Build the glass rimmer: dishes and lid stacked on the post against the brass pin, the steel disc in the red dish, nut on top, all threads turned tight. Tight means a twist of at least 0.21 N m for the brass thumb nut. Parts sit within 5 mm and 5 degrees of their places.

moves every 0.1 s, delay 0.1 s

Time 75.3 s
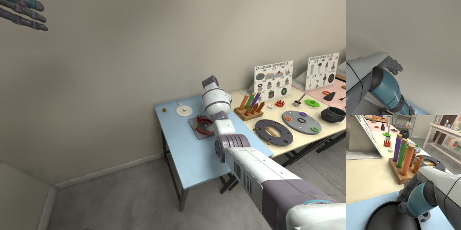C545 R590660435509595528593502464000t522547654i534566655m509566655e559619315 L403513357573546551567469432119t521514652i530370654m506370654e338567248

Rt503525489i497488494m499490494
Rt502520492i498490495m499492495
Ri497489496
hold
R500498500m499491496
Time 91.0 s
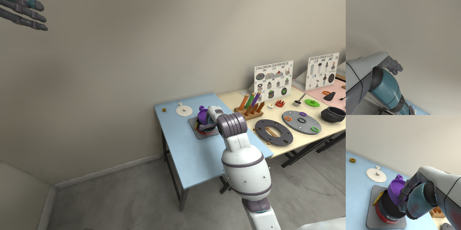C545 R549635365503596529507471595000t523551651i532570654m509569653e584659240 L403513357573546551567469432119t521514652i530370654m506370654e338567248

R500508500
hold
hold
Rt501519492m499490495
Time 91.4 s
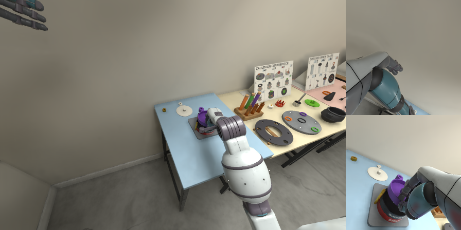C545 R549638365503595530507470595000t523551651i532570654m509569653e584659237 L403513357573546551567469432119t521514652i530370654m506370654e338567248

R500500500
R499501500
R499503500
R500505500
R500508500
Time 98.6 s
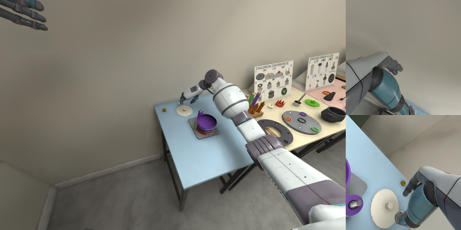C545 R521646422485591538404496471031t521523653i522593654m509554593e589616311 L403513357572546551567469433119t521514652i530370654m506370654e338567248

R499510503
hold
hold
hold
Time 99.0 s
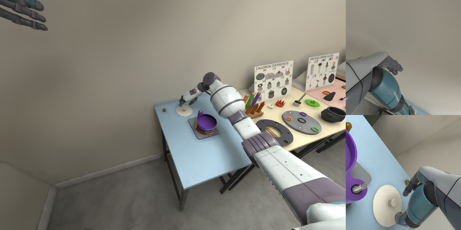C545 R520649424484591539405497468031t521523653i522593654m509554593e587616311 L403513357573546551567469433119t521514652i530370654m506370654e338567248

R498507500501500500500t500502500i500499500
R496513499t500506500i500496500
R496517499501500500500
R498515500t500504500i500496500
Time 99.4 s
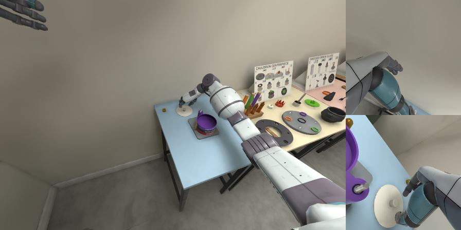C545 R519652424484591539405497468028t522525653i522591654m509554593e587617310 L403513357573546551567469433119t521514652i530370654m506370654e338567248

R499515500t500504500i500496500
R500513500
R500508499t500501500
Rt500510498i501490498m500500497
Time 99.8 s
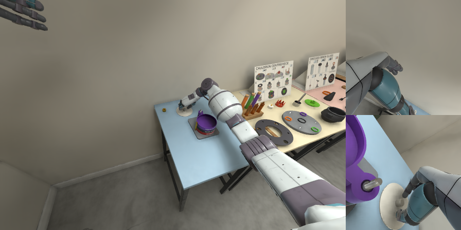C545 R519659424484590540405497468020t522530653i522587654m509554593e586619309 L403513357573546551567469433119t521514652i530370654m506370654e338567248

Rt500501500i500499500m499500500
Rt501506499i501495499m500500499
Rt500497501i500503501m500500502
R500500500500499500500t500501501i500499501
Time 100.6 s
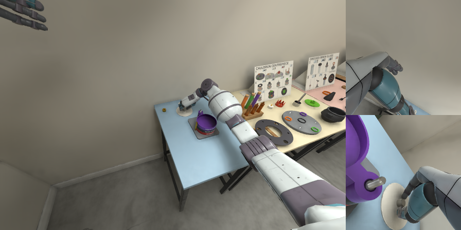C545 R519659423484590540405498468011t521537653i523581655m509554593e586619309 L403513357573546551567469432119t521514652i530370654m506370654e338567248

Rt500504500i500495500
Rt500503499i500497499
Rt501509497i502490497m500500497
Rt502516495i503484495m500499496
Rt502518494i503482494m500499496
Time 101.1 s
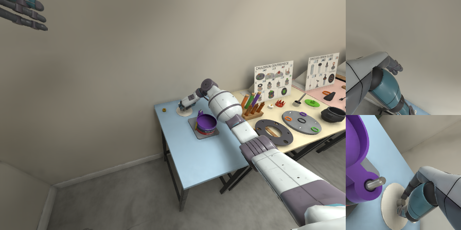C545 R519659423484590540405498468005t521540653i524578655m509554591e586619309 L403513357573546551567469433119t521514652i530370654m506370654e338567248

R500501500t502518494m500500496
R500499500m500500496
R500491500m500500496
R500480499m500500496
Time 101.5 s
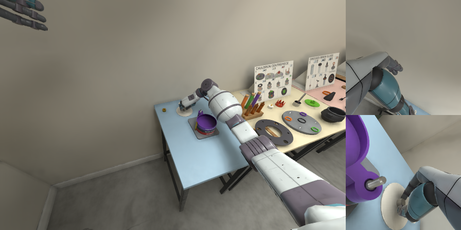C545 R519659423484590540405497468004t522541653i524577654m509554586e586619309 L403513357573546551567469433119t521514652i530370654m506370654e338567248

R503465495
R508455490m500500496
R514450482
R520454473500499500500
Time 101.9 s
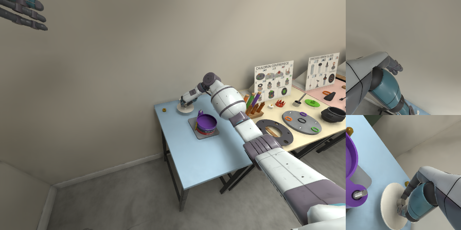C545 R520646421484590540405498468004t522541653i524577654m509554582e590617309 L403513357573546551567469432119t521514652i530370654m506370654e338567248

R527468463m500501498
R533483455499499500500
R536494451
R536499451499499501500
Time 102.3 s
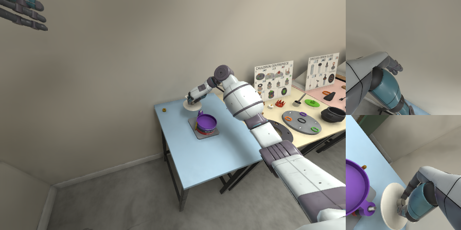C545 R532631406485590541406499467004t521541653i524577654m509555579e605618300 L403513357573546551567469432119t521514652i530370654m506370654e338567248

R534501453
R531501458499499500500
R523501468
R515501479
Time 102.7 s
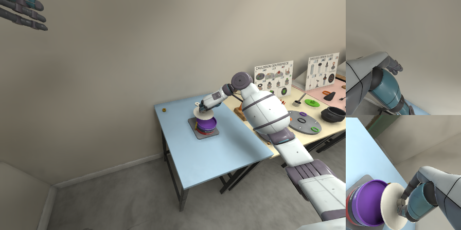C545 R546631386484590541406498467004t521541653i524577654m509555579e622621283 L403513357573546551567469432119t521514652i530370654m506370654e338567248

R508501490
hold
R500501500
hold
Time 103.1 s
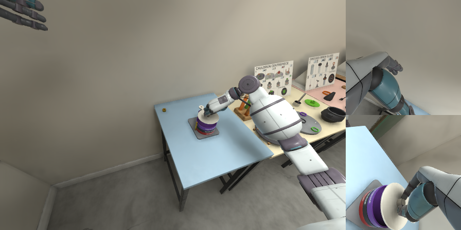C545 R551631380484590540406498466004t521541653i524577654m509555579e627620277 L403513357573546551567469432119t521514652i530370654m506370654e338567248

hold
R501503500499499500500
R502506501498499500500
R502508501
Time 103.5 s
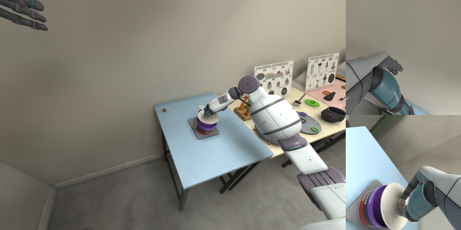C545 R551632380484590539406498466004t521541653i524577654m509555579e627620278 L403513357573546551567469432119t521514652i530370654m506370654e338567248

R501508501e496505498
R500509500
R500509499
R501509500
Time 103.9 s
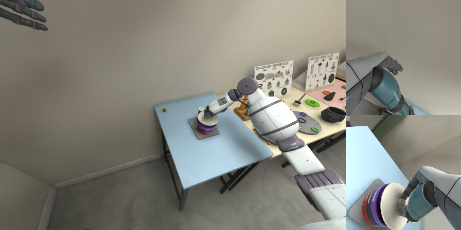C545 R551635381483591538406497465004t521541653i524577654m509555579e625622277 L403513357573546551567469432119t521514652i530370654m506370654e338567248

R500509500
R499508500500501500500
R498506499501503500500
R498504498501504500500
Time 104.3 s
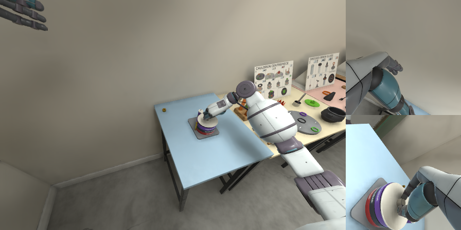C545 R551639381483591538406497466004t521541653i524577654m509555579e625623276 L403513357573546551567469433119t521514652i530370654m506370654e338567248

R498502498501503501500
R498501499501502501500
hold
hold
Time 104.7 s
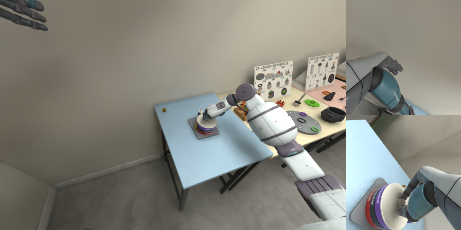C545 R550640380484590540405497470005t521541653i524577654m509555579e625625274 L403513357573546551567469432119t521514652i530370654m506370654e338567249

hold
R500500500t501509498i501491498
R500499500t500499500i500499500
Ri500501500
hold
Rt500500499i500501500
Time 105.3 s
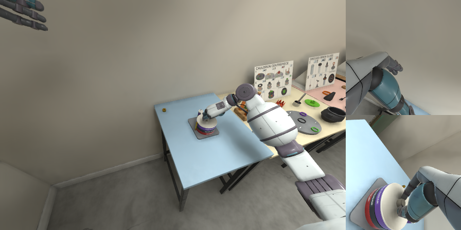C545 R550640380485590540405497470008t521539653i523579655m509555579e625625273 L403513357573546551567469433119t521514652i530370654m506370654e338567248

R500498500t500499500
R499490500t500495500i499505500m500500501
R496482502t501490500i499509499m500498504
R484479511t500488500i498511499m500499509
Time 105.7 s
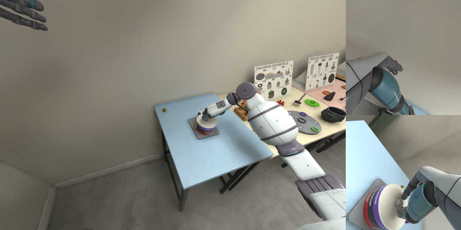C545 R550637380485590540405497470012t521536653i523582655m509555580e625624274 L403513357573546551567469432119t521514652i530370654m506370654e338567248

R469481520t500488500i499511500m500500510
R457488528t500490500i499509500m500501508
R451495532m500501505
R449499533i500502500
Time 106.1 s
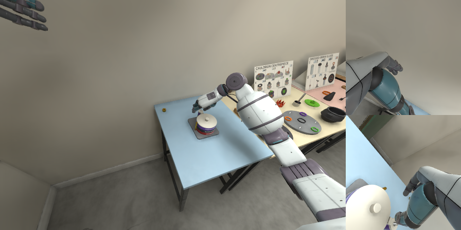C545 R535631390485590540405497470033t521521653i521595654m509554591e617623286 L403513357572546551567469433119t521514652i530370654m506370654e338567249

R449499532501501500500
R449499532
R449500532
R449501533
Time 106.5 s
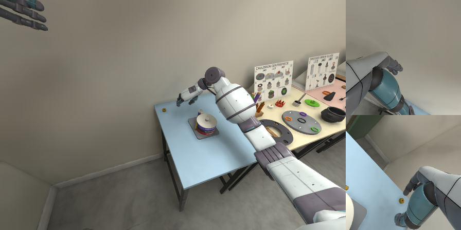C545 R513630404485590540404497471035t521520653i521596654m509554592e599621302 L403513357572546551567469433119t521514652i530370654m506370654e338567249

R449503533
R451512531501501500500
R455522528
R465534522
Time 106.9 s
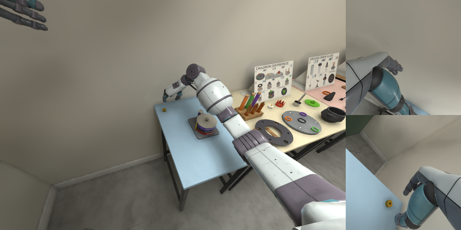C545 R491634417485591540404497471035t521520653i521596654m509554592e579616314 L403513357572546551567469433119t521514652i530370654m506370654e338567248

R476539516
R486535509
R492524505
R497513502
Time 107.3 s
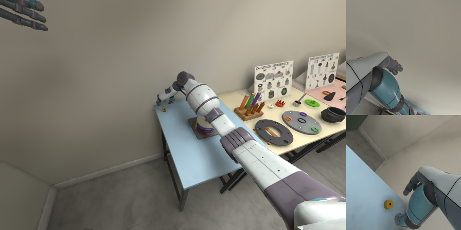C545 R481648423486591540404497471035t521520653i522596654m509554592e566616317 L403513357573546551567469433119t521514652i530370654m506370654e338567248

hold
R500501499
hold
R500502500t500502500i500499500
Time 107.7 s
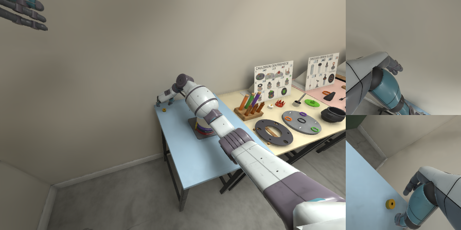C545 R481650424485590541404497471035t521520653i522596654m509554592e565617316 L403513357573546551567469432119t521514652i530370654m506370654e338567248

R500507500t500505500i500496500
R499513500i500496500
R499517499t500504500i500496500
R499517499t500503500i500496500
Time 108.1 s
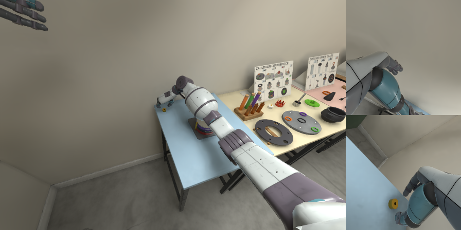C545 R480654424485590541404497471029t521524653i522593654m509554592e565618316 L403513357573546551567469433119t521514652i530370654m506370654e338567248

R500517500
R500514500t500502500i500497500
R501508500t500499500i500500501
Rt500500501i500499500
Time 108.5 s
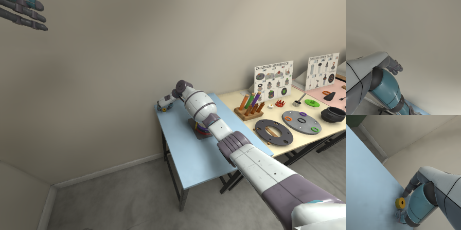C545 R480660424485590541404497471025t521526653i522589654m509554592e564619314 L403513357573546551567469433119t521514652i530370654m506370654e338567248

Rt501508499i501491498m500500498
Rt502515498i502484497m500499496
R500502500t501500500i500501500m500500501
Rt501496501
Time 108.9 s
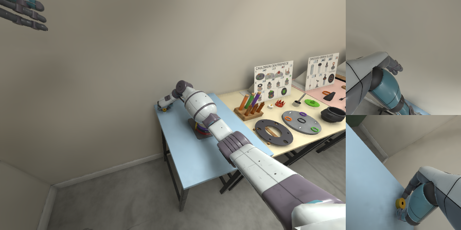C545 R480660424486590541404498471013t521534652i523581653m509554590e564620314 L403513357573546551567469433119t521514652i530370654m506370654e338567248

R500500500t501499501i500501501m500501502
Rt502504500i501494500m500500497
Rt502508498i501490498m500499496
Rt502510498i501491498m500500496
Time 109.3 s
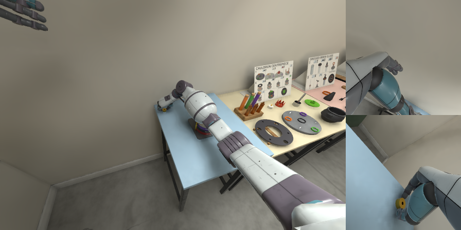C545 R480660424486590541404498471014t521534653i523582654m509554590e564620314 L403513357573546551567469432119t521514652i530370654m506370654e338567248

Rm500500496
Ri501493499m500500496
Rt501504500i501496500m500500496
Rt501501500i500499500m500500496
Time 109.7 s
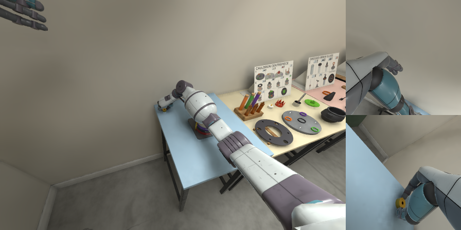C545 R480660424486590541404498471012t521535652i523580654m509554585e564620314 L403513357573546551567469432119t521514652i530370654m506370654e338567248

hold
Rm500501498
Rt500504500i500496500m500501500
hold
Ri501496499
Rt501505499i501495499
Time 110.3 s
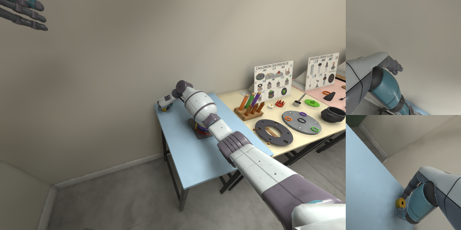C545 R480660423485590541404497471013t521535653i523581655m509555582e564620314 L403513357573546551567469432119t521514652i530370654m506370654e338567249

R500500501t501506498i501494498m500500498
R500492501t501507498i501493498
R501481500t501505499i501494499m500501497
R505465498t500503499i500497499m500500499
R512455495m500500501
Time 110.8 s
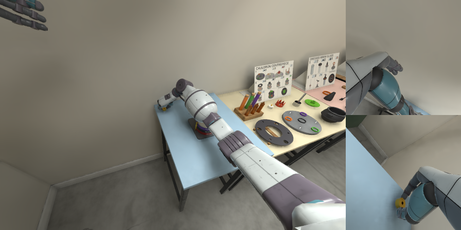C545 R481656423486590541404498471012t521535653i523580655m509556580e565619315 L403513357573546551567469433119t521514652i530370654m506370654e338567248

R521450492t500504499i500496499
R531454488t500505499i501494499
R543468483t500506499i501493499m500500499
R553483480t500507499i501492498
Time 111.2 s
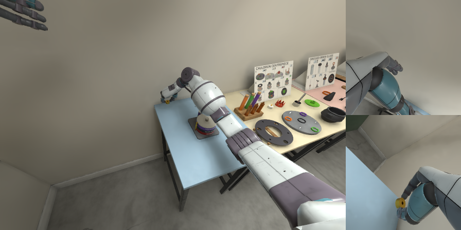C545 R489636420486590541404498472013t521535653i523581654m509555581e574616315 L403513357573546551567469432119t521514652i530370654m506370654e338567248

R557495478t500509498i501492498
R558499479i501491498m500500499
R558501478499499500500t501510498
R557501478
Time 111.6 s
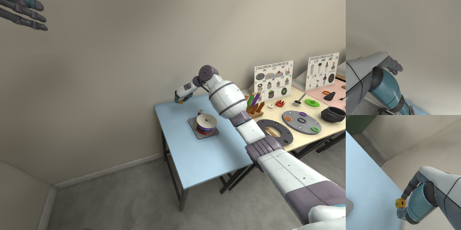C545 R513632411486590541404498472012t521535653i523580655m509555579e593619307 L403513357573546551567469432119t521514652i530370654m506370654e338567248

R554501479i502490497
R549501481
R538501486
R525501491e513501488
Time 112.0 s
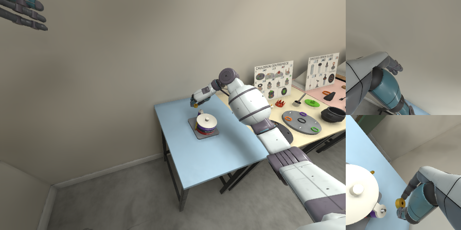C545 R536632402485590541404497471012t521535653i524580654m509555579e610619296 L403513357573546551567469432119t521514652i530370654m506370654e338567248

R512501495
hold
hold
hold
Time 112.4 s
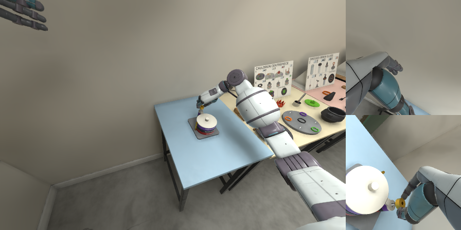C545 R543633400485590541404497471012t521535653i524580654m509555579e614620292 L403513357573546551567469432119t521514652i530370654m506370654e338567248

hold
R500502500
R500505501
R500506501499500500500
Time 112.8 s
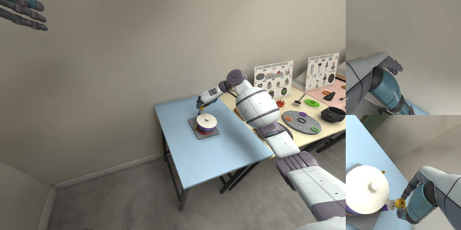C545 R543634400485590541404497471012t521535653i524580654m509555579e613620292 L403513357573546551567469432119t521514652i530370654m506370654e338567248

R500505501
R501504500
R501505500
R500504500
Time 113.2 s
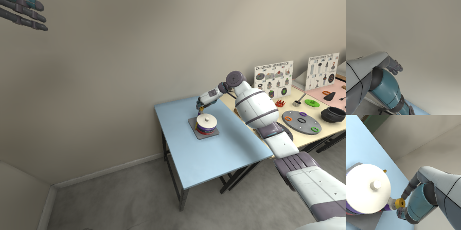C545 R544636400485591540404497471012t521535653i524580654m509555579e613620292 L403513357573546551567469433119t521514652i530370654m506370654e338567248

R500504500
R500505500
R500505500
R500504500
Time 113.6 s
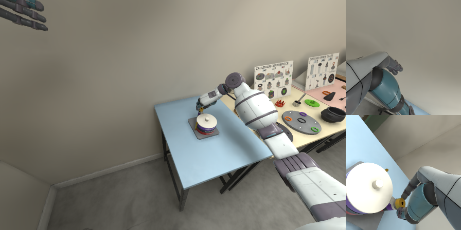C545 R543638400485591540404497471012t521535653i524580654m509555579e613621292 L403513357573546551567469433119t521514652i530370654m506370654e338567248

R501503500
hold
R500500500
hold
